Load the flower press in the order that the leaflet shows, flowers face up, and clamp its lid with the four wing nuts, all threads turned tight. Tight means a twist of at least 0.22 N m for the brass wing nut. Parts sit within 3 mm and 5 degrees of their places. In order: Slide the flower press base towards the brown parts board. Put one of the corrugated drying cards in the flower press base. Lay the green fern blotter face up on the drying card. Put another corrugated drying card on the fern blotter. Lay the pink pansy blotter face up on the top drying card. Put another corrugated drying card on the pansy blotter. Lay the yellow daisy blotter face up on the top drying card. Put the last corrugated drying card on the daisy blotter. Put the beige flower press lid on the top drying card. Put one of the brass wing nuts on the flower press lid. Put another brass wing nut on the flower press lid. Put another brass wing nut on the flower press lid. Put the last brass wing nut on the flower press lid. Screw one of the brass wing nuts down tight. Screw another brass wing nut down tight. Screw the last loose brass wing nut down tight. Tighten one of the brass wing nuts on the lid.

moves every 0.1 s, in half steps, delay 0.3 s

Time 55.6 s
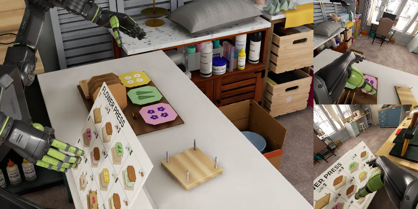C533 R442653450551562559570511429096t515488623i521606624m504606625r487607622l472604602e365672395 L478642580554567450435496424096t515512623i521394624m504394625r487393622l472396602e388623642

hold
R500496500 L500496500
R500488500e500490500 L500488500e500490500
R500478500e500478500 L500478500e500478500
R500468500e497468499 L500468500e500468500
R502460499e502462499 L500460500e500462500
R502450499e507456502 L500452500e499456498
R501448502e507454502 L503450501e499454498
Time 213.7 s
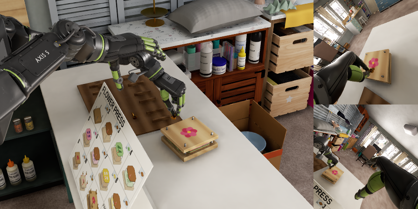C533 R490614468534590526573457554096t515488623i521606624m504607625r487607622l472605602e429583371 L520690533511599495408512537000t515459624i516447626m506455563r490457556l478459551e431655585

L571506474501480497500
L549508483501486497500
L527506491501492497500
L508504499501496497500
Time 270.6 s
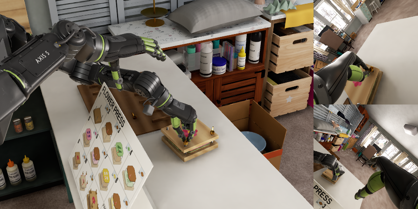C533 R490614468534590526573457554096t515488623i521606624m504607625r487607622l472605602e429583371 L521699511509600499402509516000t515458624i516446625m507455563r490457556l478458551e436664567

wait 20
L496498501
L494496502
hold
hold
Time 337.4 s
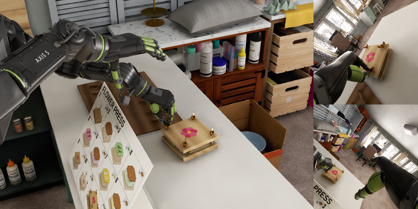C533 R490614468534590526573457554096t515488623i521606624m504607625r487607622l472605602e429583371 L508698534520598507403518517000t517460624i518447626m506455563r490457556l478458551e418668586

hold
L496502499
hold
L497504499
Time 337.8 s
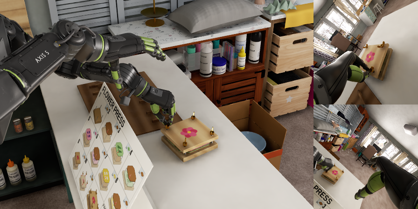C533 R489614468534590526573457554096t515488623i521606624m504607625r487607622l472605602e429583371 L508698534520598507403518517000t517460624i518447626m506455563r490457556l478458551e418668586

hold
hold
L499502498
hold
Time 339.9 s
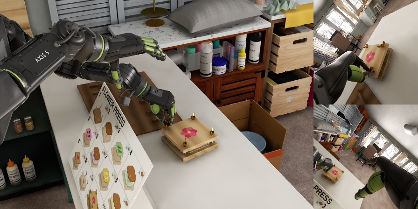C533 R489614468534590526573457554096t515488623i521606624m504607625r487607622l472605602e429583371 L508698534520598507403519517000t517459624i518447626m506455563r490457556l478458551e417668586

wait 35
Lt503488496i501515494
hold
hold
hold
hold
hold
hold
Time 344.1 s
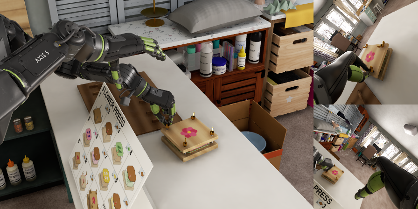C533 R489614468534590526573457554096t515488623i521606624m504607625r487607622l472605602e429583371 L508698534520598507403518517000t516460624i516447625m506455563r490457556l478458551e417668586

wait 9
Lt502487495
hold
hold
hold
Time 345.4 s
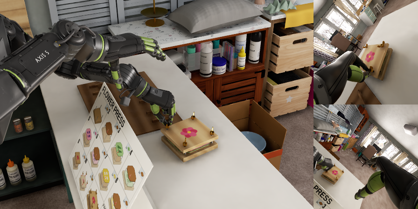C533 R489614468534590526573457554096t515488623i521606624m504607625r487607622l472605602e429583371 L508699534520598507403518517000t516460624i516447626m506455563r490457556l478458551e417668586

hold
hold
hold
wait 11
Lt502488496
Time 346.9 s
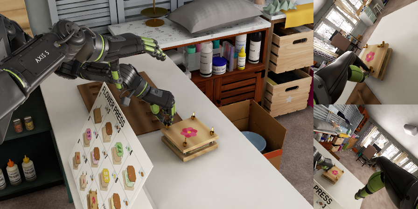C533 R489614468534590526573457554096t515488623i521606624m504607625r487607622l472605602e429583371 L508699534520598507403518517000t516460624i516447626m506455563r490457556l478458551e417668586

hold
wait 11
L498496501
L497496499502502499500
L497496499509512497500
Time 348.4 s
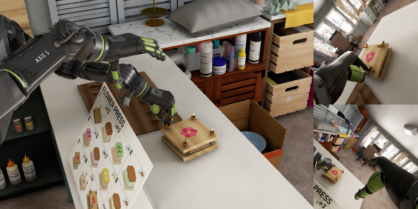C533 R489614468534590526573457554096t515488623i521606624m504607625r487607622l472605602e429583371 L508699534520598507403518517000t516460624i516447626m506455563r490457556l478458551e417668586

L497498499517524494500
L497498499519530494500
L495496497520532491500
L495496497520532491500
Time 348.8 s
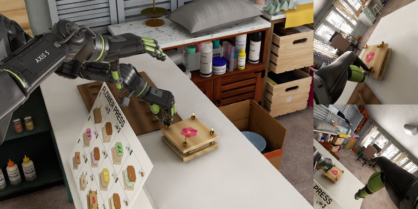C533 R490614468534590526573457554096t515488623i521606624m504607625r487607622l472605602e429583371 L508698534522597511405519524000t516460624i516448625m506455563r490457556l478458551e418667587

L496496499518528492500
L497498499511518496500
hold
hold
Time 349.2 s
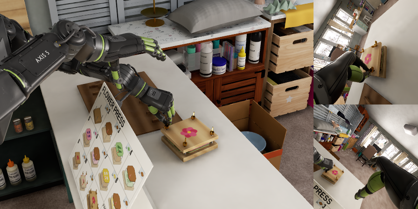C533 R490614468534590526573457554096t515488623i521606624m504607625r487607622l472605602e429583371 L508698533531593519415519548000t516460624i516448625m506455563r490457556l478458551e418664590

hold
hold
hold
hold
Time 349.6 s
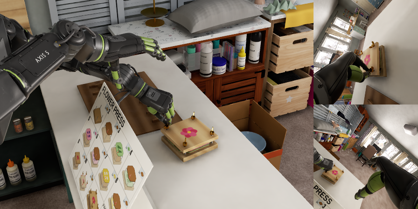C533 R490614468534590526573457554096t515488623i521606624m504607625r487607622l472605602e429583371 L508698533533592520417518553000t516460624i517448625m506455563r490457556l478458551e418663591

hold
Lt501487495
hold
hold
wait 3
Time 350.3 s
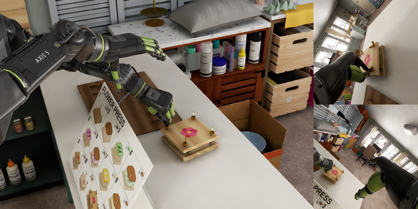C533 R490614468534590526573457554096t515488623i521606624m504607625r487607622l472605602e429583371 L508698533533592520417518553000t516460624i516448625m506455563r490457556l478458551e418663591

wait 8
Lt500487496
hold
hold
hold
hold
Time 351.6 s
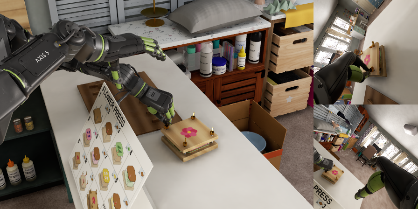C533 R490614468534590526573457554096t515488623i521606624m504607625r487607622l472605602e429583371 L508698533533592520417518553000t516460624i517448625m506455563r490457556l478458551e418663591

hold
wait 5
L501498502497500505500
L501500504494500513500
L503502503492500515500
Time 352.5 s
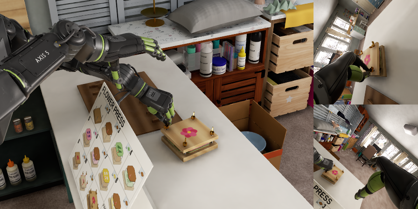C533 R490614468534590526573457554096t515488623i521606624m504607625r487607622l472605602e429583371 L508698533533592520417518553000t515460624i517448626m506455563r490457556l478458551e418663591

L503502501492500513500
L501502502494500508500
L499502503
L496500501
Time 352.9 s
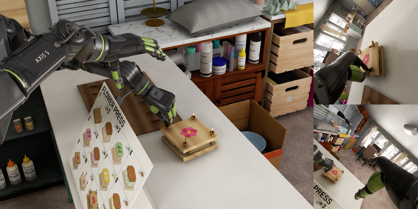C533 R490614468534590526573457554096t515488623i521606624m504607625r487607622l472605602e429583371 L508699533523596515416512553000t515460624i517447626m506455563r490457556l478458551e420661591

L496502501
L496504501
L496504501
L496504499
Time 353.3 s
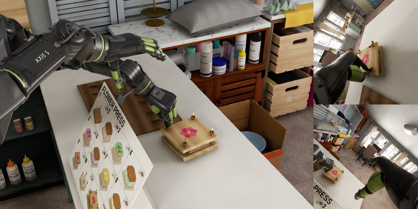C533 R489614468534590526573457554096t515488623i521606624m504607625r487607622l472605602e429583371 L508699533523596514416512553000t515460624i516447626m506455563r490457556l478458551e420661591

hold
L497504499
L498504501
hold
L499502503
hold
L497504503
L496504501
hold
